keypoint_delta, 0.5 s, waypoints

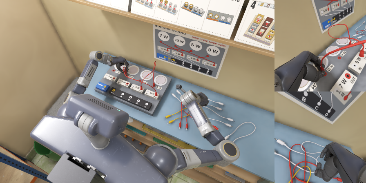R 250 1142 633, -2 100 0, 81 1 59, 9, tips 17 29 107, 18 62 108, 6 44 74, -10 40 66, -21 39 59. L -188 1117 905, 26 95 -19, -77 8 -63, 5, tips 15 -35 125, 24 -55 126, 6 -55 125, -10 -44 56, -22 -42 51. Base. Camera 1202, -8 83 55, 100 9 0

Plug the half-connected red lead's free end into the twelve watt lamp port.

R502507500505501503498501498t500503500i500500500m500500501r501500500l500501500 L500513500504499503496500498t503486495i497510496m500505497r500500500l500500500 B500500500
